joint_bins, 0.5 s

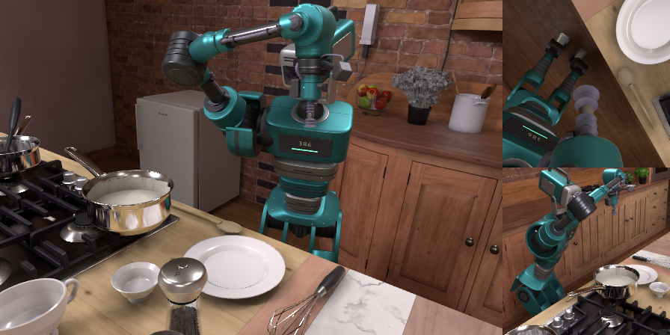R joints 154 18 -90 87 -55 98 20, 342 23 270, 6 9 -99, 79 -61 0, 40. Torso joints 403. Camera 1048 70 442, -91 -21 -35, -24 97 6

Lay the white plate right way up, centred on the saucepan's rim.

120 161 128 182 77 80 137 255 128
